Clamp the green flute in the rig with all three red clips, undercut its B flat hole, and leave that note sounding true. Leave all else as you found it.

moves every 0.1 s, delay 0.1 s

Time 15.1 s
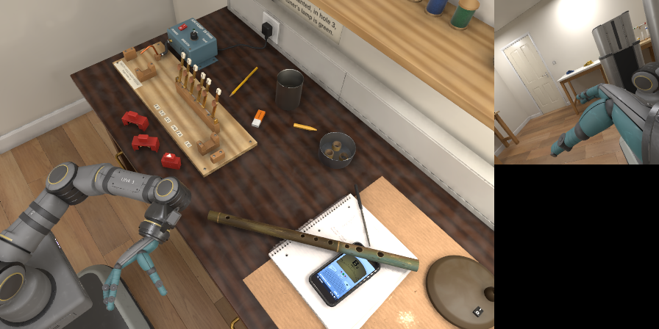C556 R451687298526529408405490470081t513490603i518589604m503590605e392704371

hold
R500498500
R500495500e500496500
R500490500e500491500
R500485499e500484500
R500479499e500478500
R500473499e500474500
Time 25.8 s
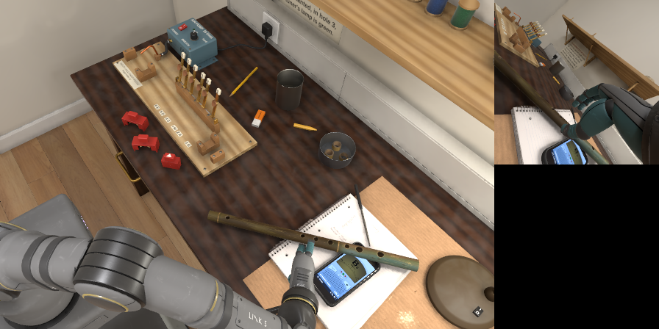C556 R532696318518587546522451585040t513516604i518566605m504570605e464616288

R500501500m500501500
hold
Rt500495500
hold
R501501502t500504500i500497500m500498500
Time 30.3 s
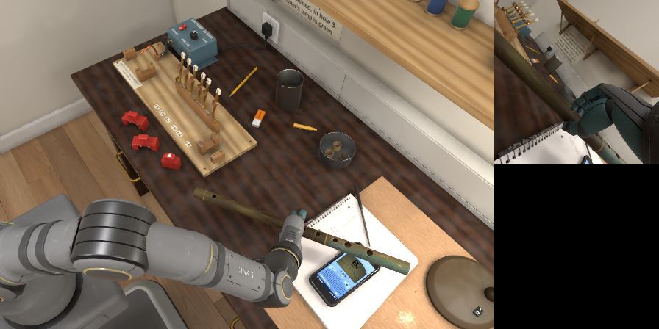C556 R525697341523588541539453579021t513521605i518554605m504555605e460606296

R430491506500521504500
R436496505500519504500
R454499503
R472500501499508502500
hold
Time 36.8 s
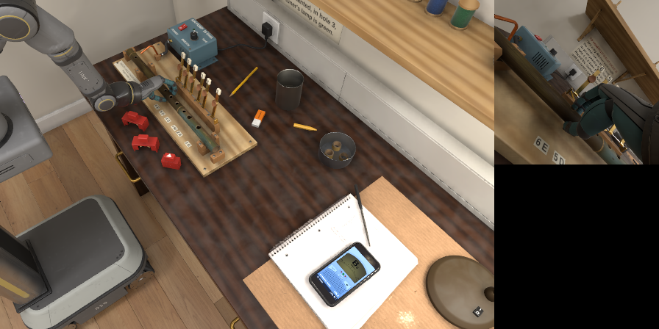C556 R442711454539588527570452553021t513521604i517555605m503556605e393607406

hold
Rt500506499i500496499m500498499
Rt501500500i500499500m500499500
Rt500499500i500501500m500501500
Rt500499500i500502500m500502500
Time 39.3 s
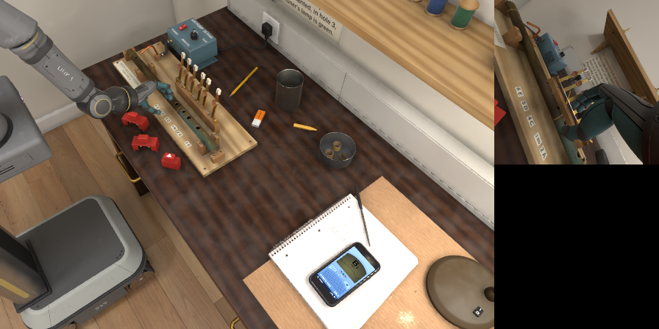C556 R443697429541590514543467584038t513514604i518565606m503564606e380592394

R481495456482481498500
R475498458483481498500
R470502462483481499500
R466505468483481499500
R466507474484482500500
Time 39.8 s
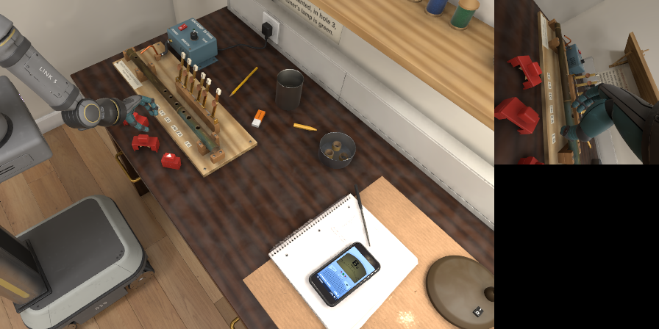C556 R434696413542591504520487597038t513514604i518565606m503564606e374588390

R469508482486485500500
R476507488490489500500
R484506494493493500500
hold
hold
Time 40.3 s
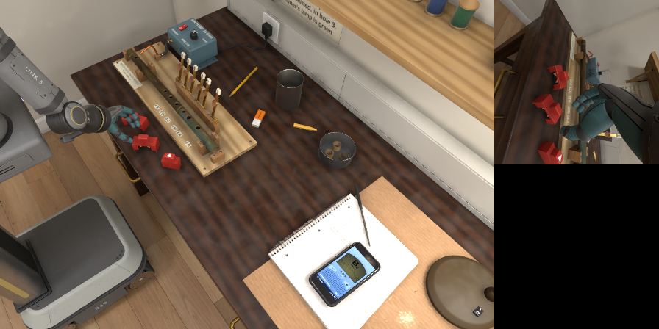C556 R425698408543590498506500600038t513514604i518565606m503564606e370586390

R499501500
R500500500
hold
hold
R503516512t500505501i500495500m500495500
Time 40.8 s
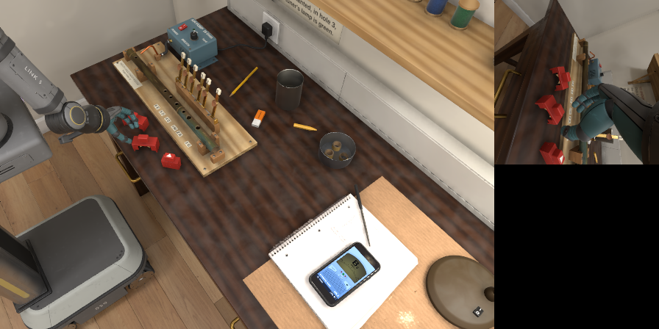C556 R425699408543590497505500600038t513514604i518565606m503564606e370586390

R505531522500501501500t500504500i500497500m500498500
R508540524500502501500t500502500m500498500
R510538517t500502499i500497499m500498499
R509527509t500506499i500495499m500497499
R506517503t500501500i500498500m500499500
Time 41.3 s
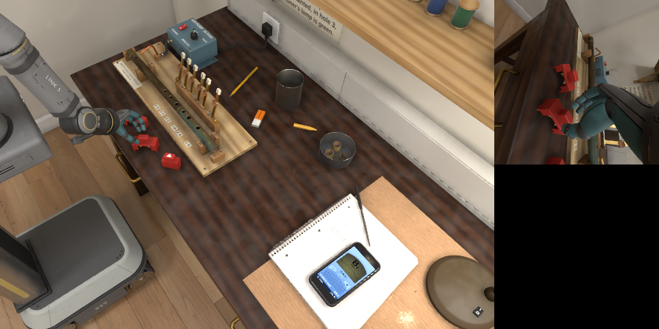C556 R427710414542591497507500600028t513519604i517559605m503560605e381593391

Rt500504500i500497500m500499500
Rt500498500i500501500
Rt500499500
hold
hold
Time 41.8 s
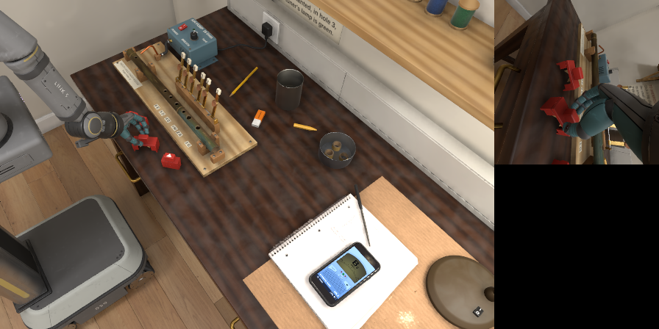C556 R428712414542591497507500600027t513520604i518559605m503559605e383594392

Rt500502500i500498500m500498500
Rt500504500i500496500m500496500
Rm500496500
Rt500503500i500496500m500496500
Rt500503500i500496500m500496500
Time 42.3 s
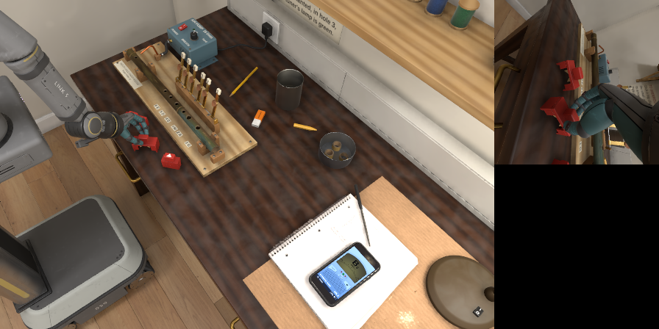C556 R428712414542591497507500600019t513523604i517555605m503555605e383594392

Ri500496500m500496500
Rt500503500i500496500m500496500
Rt500503500i500496500m500495500
Rt500499500i500501500m500499500
Rt500505499i500498499
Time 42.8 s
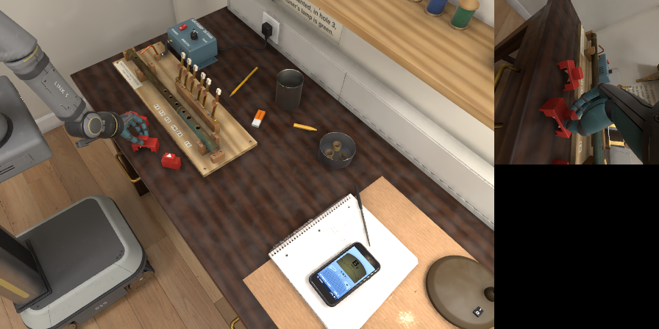C556 R428712414542591497507500600014t513524604i518552605m503551605e383594392

Rt501510497i500495498m500498499
Rt501514496i500492497m500497498
R501498500t501512496m500496498
R502488500500499500500i499491498m500495498
R505475500500497500500
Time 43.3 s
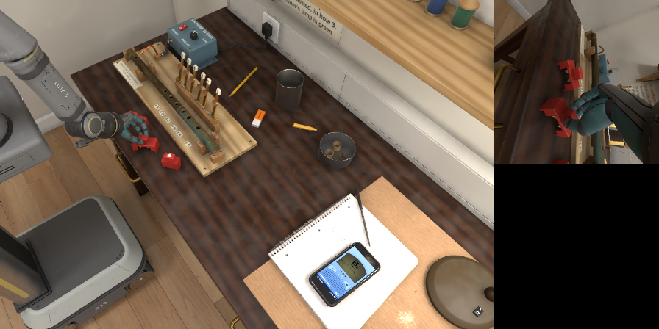C556 R428712414542591497507500600011t513527604i518551605m503551605e383594392

R514464500499490500500
R525457499498484500500i500492497
R537456497496479500500
R545458495495476500500
R550464494494475500500
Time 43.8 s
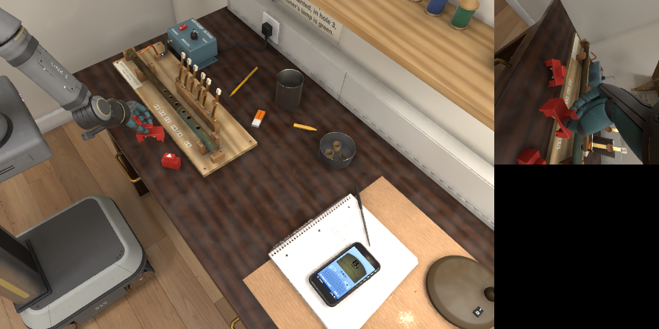C556 R439696414542590504485503599011t513526604i518550605m503550605e377590392

R554470494494474500500
R557478494495474499500
R559484494495474498500
R560493495495475497500
R558500495495476497500
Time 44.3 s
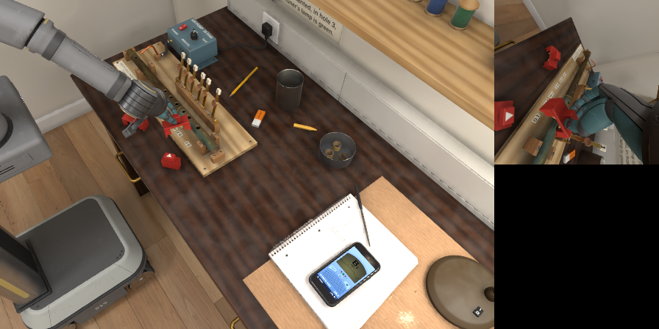C556 R458689413541590511456509589011t513526604i518550605m503550605e388599394

R549507496496480497500
R537510497497484497500
R524509498498490498500
R514506499499494498500
hold
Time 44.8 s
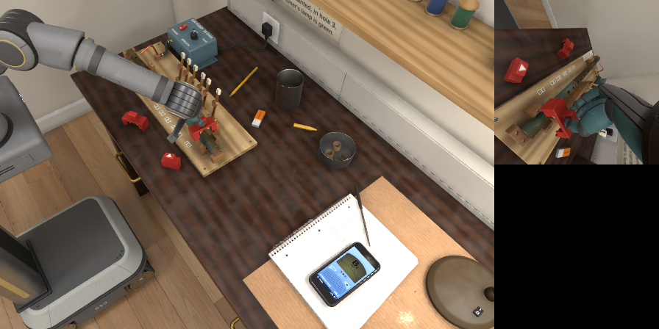C556 R472692412540590516439514578011t513526604i518550605m503550605e399615394

hold
hold
hold
hold
R502507500501496502500
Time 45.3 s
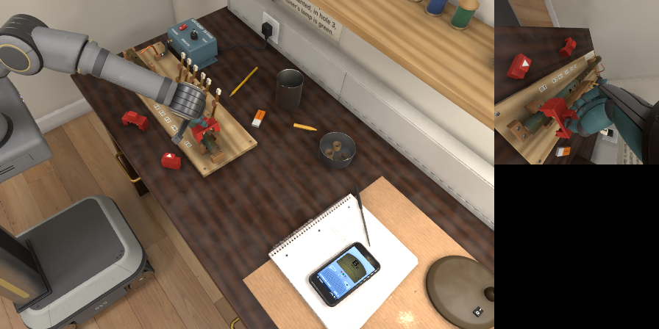C556 R473692412541590516439514578011t513526604i518550605m503550605e399616394

R503515500501493504500
R503520500
R502519500501496503500
R500515500
R500511500501499501500
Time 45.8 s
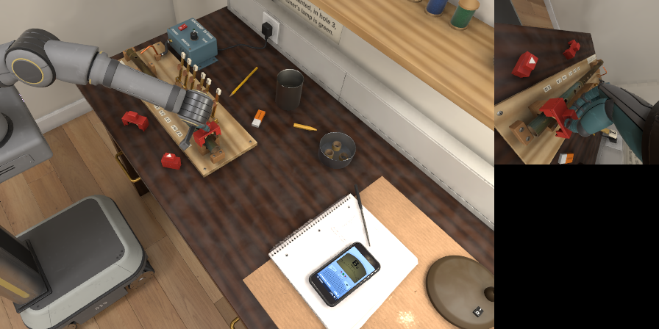C556 R473698412537591519434511574011t513526604i518550605m503550605e403624393

R502507498502500502500
R504505496505500504500
R506505494508500506500
R505506493510500508500t499512497m501496498
R503510495
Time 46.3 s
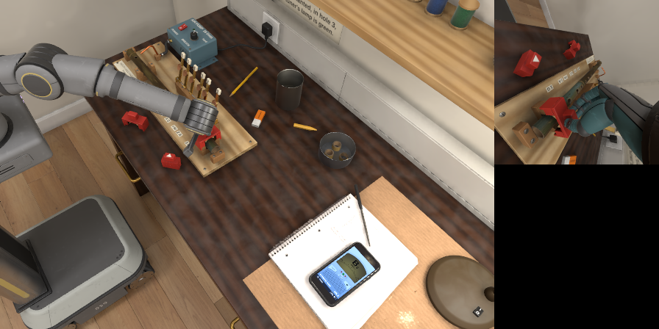C556 R475700411531591526433501574011t513527604i518551605m503550605e405634390

R501512497505500504500
R499514499
R500513500
R500513500
hold
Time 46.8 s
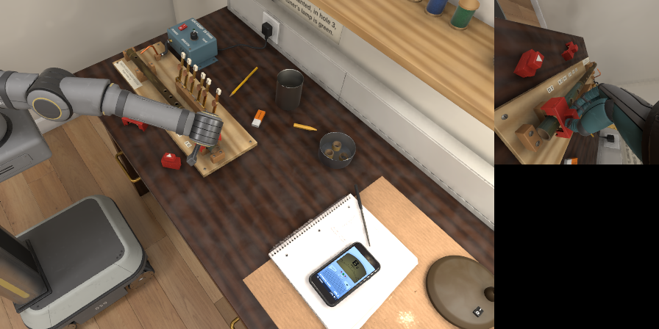C556 R474702410529591530433497574011t512527604i517551605m504551605e405643387

Rt502512496
hold
hold
R501514500
R501516500
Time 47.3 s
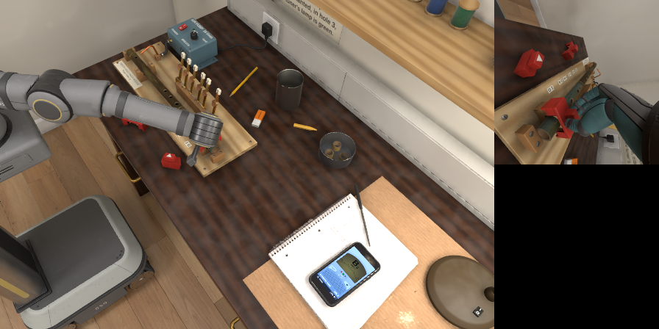C556 R474702410529591530433497574011t512528604i517551605m504551605e405644387

R501517500
hold
hold
hold
hold
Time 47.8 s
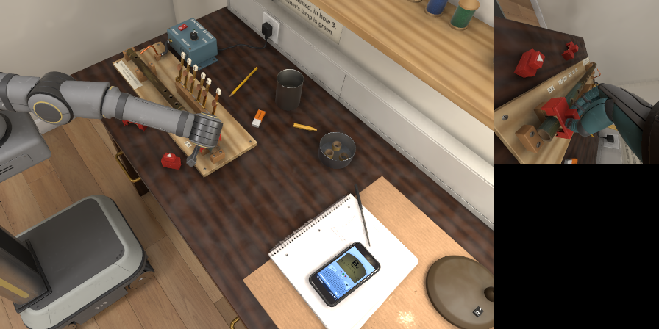C556 R474703410529591530433496574011t512527604i517551605m504551605e405645387

R501510500
R501505500
R501500500
R501496500
R501495500
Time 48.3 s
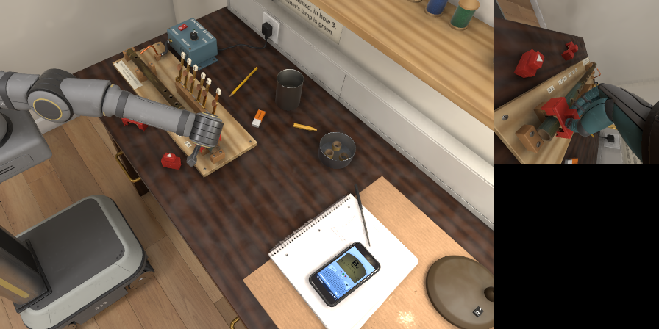C556 R474702410528591530433497574011t513527604i518551605m504551605e405642388

hold
hold
hold
R500499500
Rt500511497
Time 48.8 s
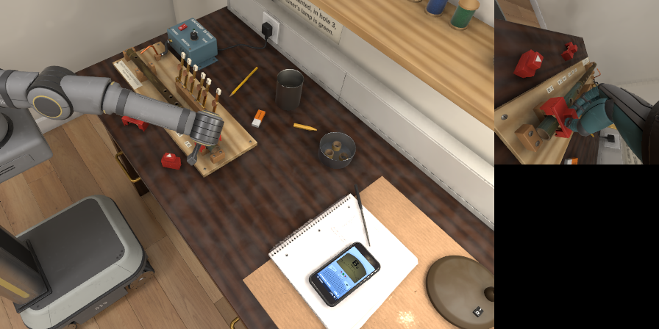C556 R474702410528591529433497574011t514528604i518552605m504551605e405641388

hold
hold
R500500500t499509497i499492497
Rt500504499i500497499m500498499
Rt500499500i500501500m500501500
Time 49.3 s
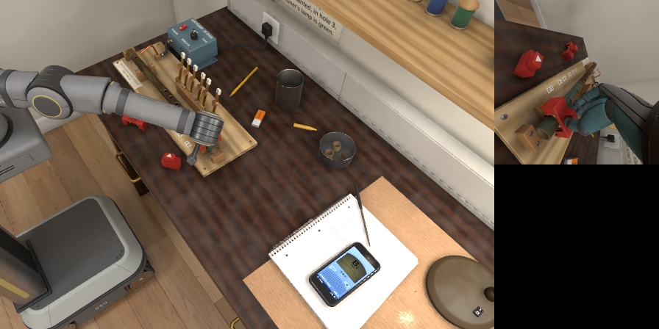C556 R474702410528591529433497574012t513527604i518552605m504551605e405641388

Rt500499500
Rt500498500i500502500m500502500
Rt500498500i500502500m500502500
Rt500496500i500505500m500505500
Rt500495500i500505500m500506500
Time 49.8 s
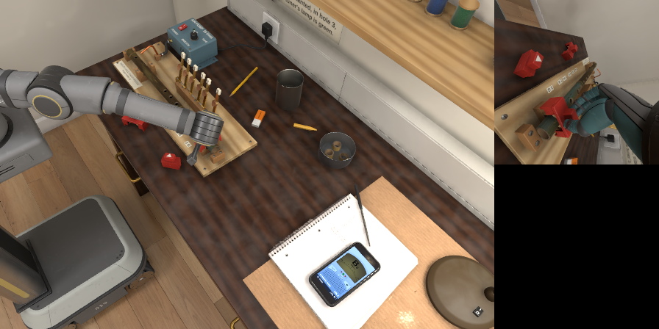C556 R474702410529591529433497574019t513524604i518555605m504555605e405641388

Ri500504500
Rt499497500
R499499500
R497490497
R494479494500501501500
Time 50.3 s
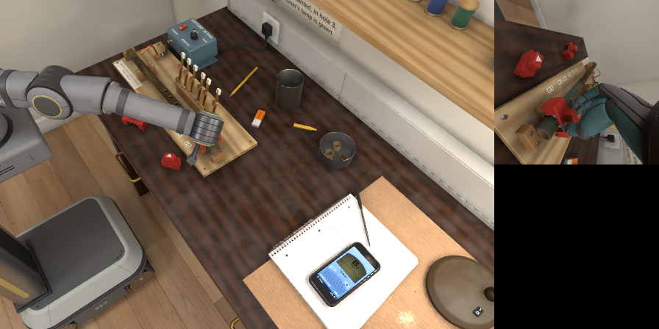C556 R474701410528591529433497574027t513520604i518559605m504560605e405640388

R487473493500506502500
R479475494499513505500
R472481496499519507500
R467488498498522508500
R464493500498524508500
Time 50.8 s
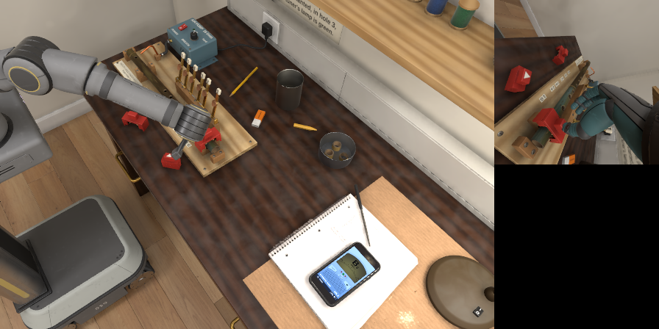C556 R466693408528593523448494585027t513520604i518559605m504560605e401619389

R463498501498524508500
R463502502498525508500
R463504503498525507500
R464506504498525507500
R464508504498525506500
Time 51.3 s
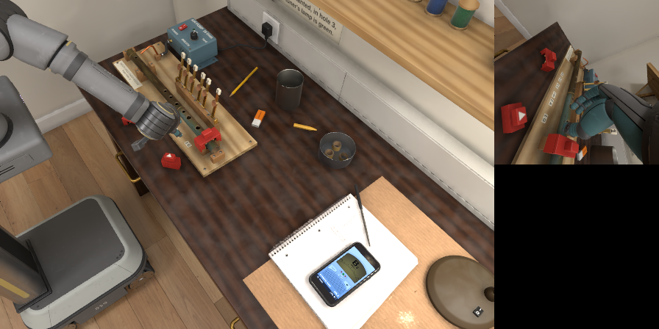C556 R453694408525596512478493597027t513520604i518559605m504560605e391603392

R465509504497525505500
R465509504497525505500
R465508504497525504500
R465507503497525504500
R472505503498520503500
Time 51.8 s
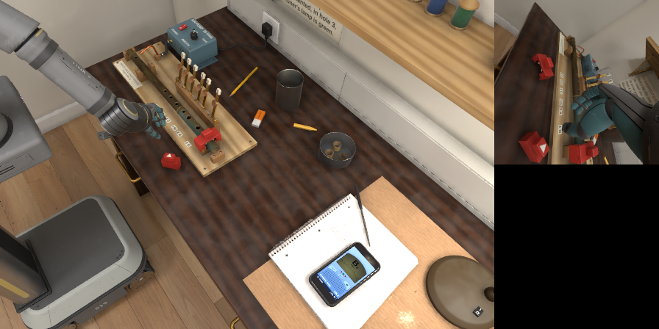C556 R440697409522598501511496599027t513520604i518559605m504560605e381593394

hold
R492501500499506501500
hold
R499500500
hold
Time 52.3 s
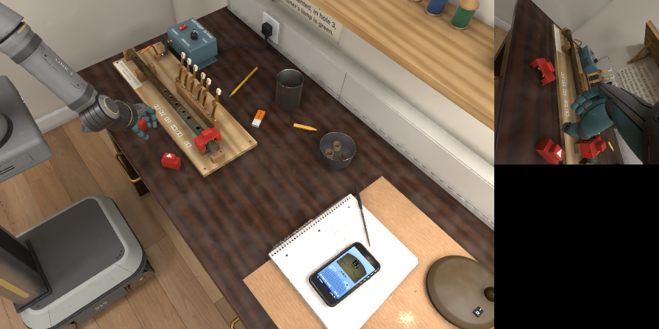C556 R437698409521598498519498598027t513520604i518559605m504560605e378590394

hold
hold
B500507500
B500522500
B500538500
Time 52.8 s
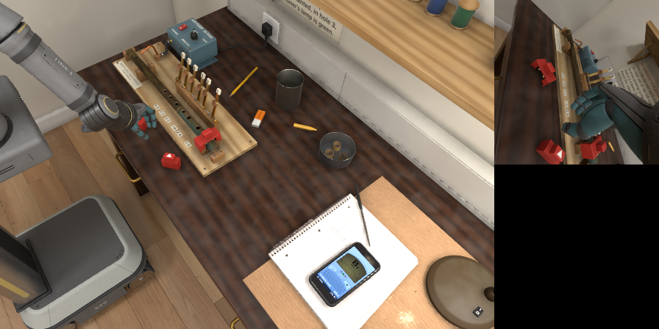C556 R434698412521598499519497598027t513520604i518559605m504560605e376590396

B499549500
B499550500
B499542500
B500525500
hold
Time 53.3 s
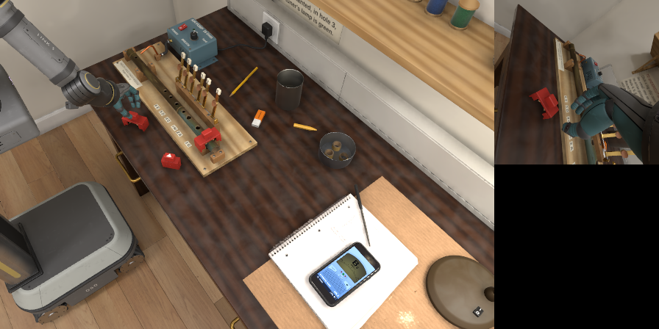C556 R421697429521598498519498598027t513520604i518559605m504560605e363590413

hold
hold
hold
hold
hold
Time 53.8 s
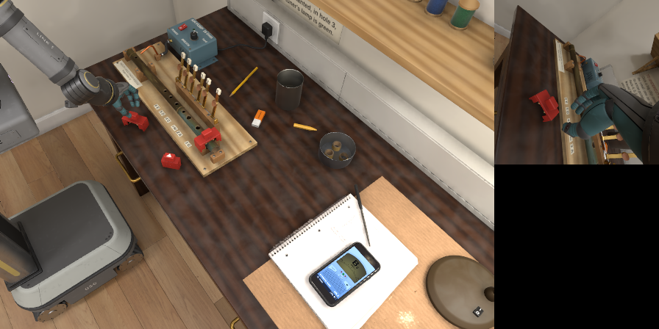C556 R422698428521598498519498598027t513520604i518559605m504560605e363590413

hold
R492499501499506500500
R485499502499511500500
R481499503498513501500
R483501502498512501500
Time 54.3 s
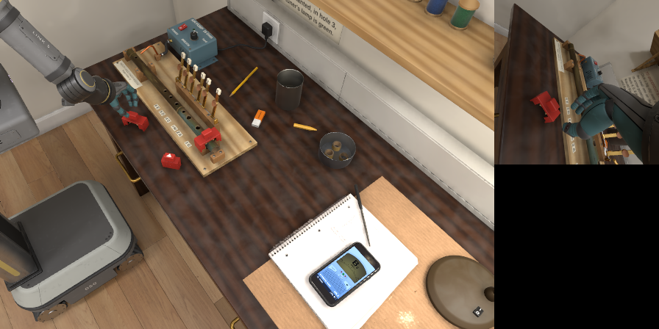C556 R418697428521598495528499596027t513520604i518559605m504560605e360588413

R488502502499509501500
hold
hold
R498501500
hold
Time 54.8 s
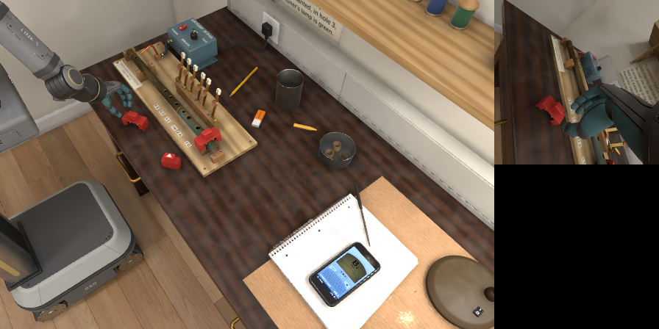C556 R416698429520598493534500594027t513520604i518559605m504560605e358587413

hold
hold
R501500500
R501502502
R503516514499501500500
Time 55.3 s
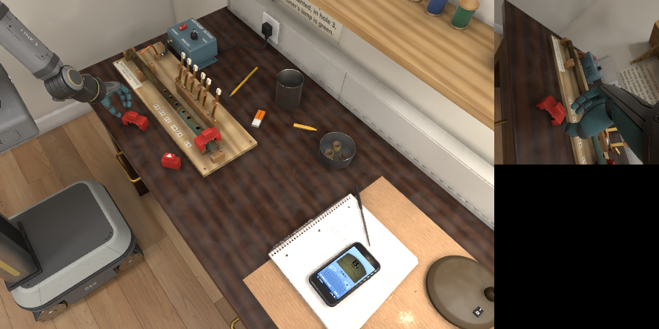C556 R415698428519598493534500594027t513520604i518559605m504560605e358587413

R504530525
R506539526
R506538519499501500500
R504528510
R503518504
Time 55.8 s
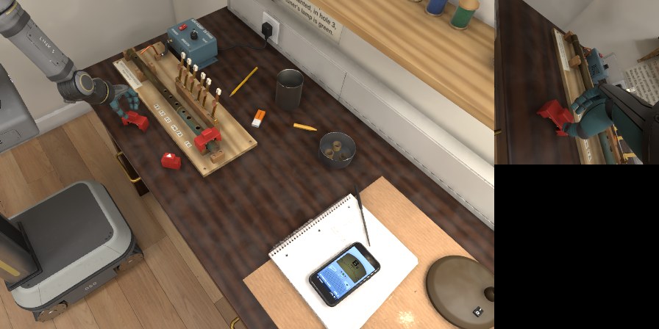C556 R417710436519598492535501594027t513520604i518559605m504560605e367593416

hold
hold
hold
hold
Rt500503500i500497500m500497500
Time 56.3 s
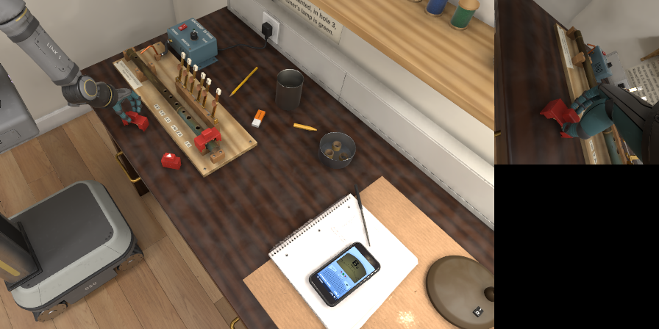C556 R417712436520598492535501594027t513520604i518559605m504560605e369595416

Rt500505500i500495500m500495500
Ri500495500m500495500
Rt500504500i500494500m500495500
Rt500504500i500494500m500495500
Ri500494500m500495500
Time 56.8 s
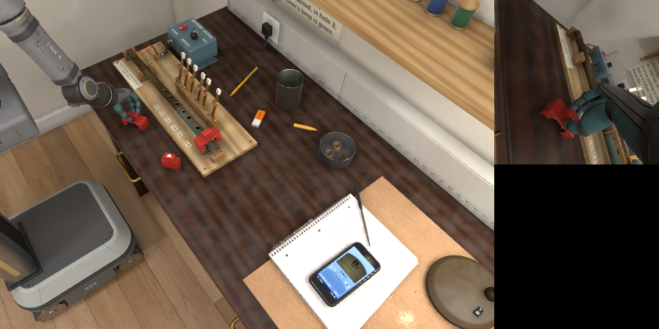C556 R418712436520598492535501594014t513525604i518552606m504552606e369595416

Rt500499500i500497500m500495500
Rt500503499i500497499m500499499
Rt501509498i499495498m500499499
Rt501515496i499492497m500498498
R500498500m500497498
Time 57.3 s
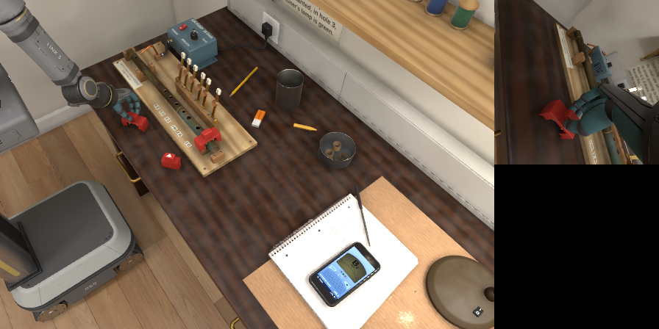C556 R418712436520598492535501594012t513526604i517550606m504551605e369595416

R500489501500499500500t501514496i500491497m500495498
R500477503500497500500
R501468511499491500500
R501463519498484500500
R501464528498478500500
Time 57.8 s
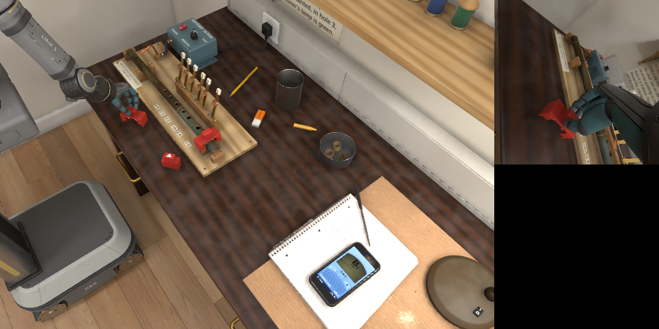C556 R418703439520598493526501596011t512526604i518550606m504551605e364590417

R501466534497475500500
R500470537497475501500
R500473540497474501500
R501476542497474500500
R501479544497474500500
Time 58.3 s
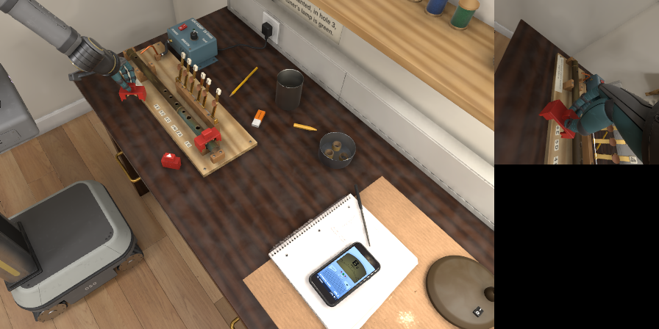C556 R418693452522598496497505600011t512526604i518550606m504551605e359588421

R501483546497474499500
R501486547497475499500
R501491548497475499500
R501495548496475499500
R501501548496475499500
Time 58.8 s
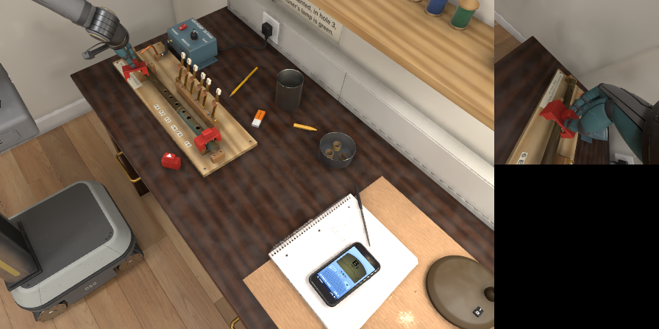C556 R418688469524597499465509593011t512526604i518550606m504551605e361591427

R501505546496475499500
R500509539497478499500
R500510531498482499500
R500508520499488499500t502514495
R500505512
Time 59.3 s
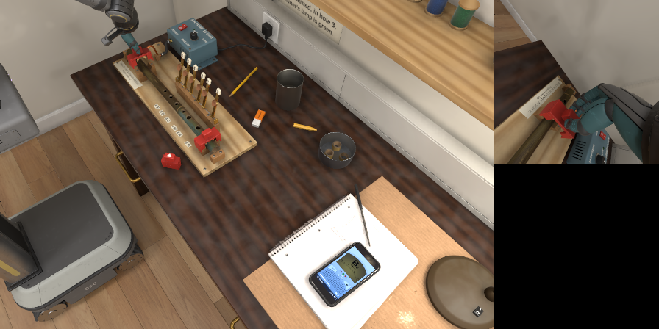C556 R418691483524597502442513580011t513526604i518550606m504551605e366597435

R501503505500497499500
hold
hold
hold
hold
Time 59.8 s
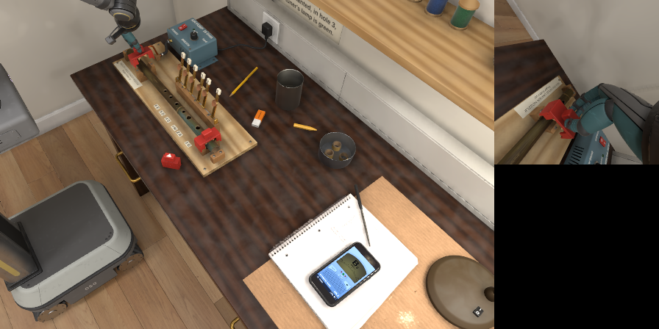C556 R418692485525597502439514578011t513527604i518550606m504551605e366598436

R500499500
hold
hold
hold
R500508500499500502500
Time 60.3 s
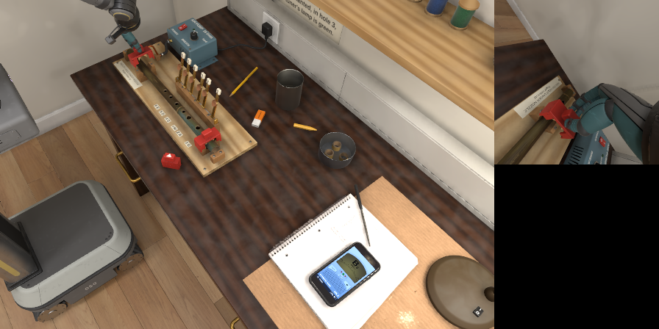C556 R418692485525597502440514578011t513527604i518550606m504551605e366598436

R500516500499500503500
R501520500
R501519500
R500515499
R500511499
